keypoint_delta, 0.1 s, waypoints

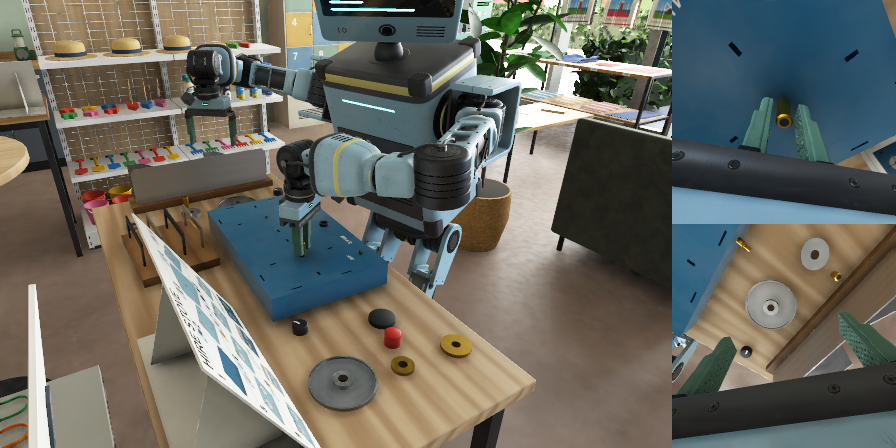R -350 395 1284, 0 100 -1, -99 0 16, 110. L -76 527 907, 0 100 -1, -37 -1 -93, 25. Base. Camera 614, 0 46 89, 100 0 0

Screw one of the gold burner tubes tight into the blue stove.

R499500500501499500501500502 L499501500509499497494499502 B500500500
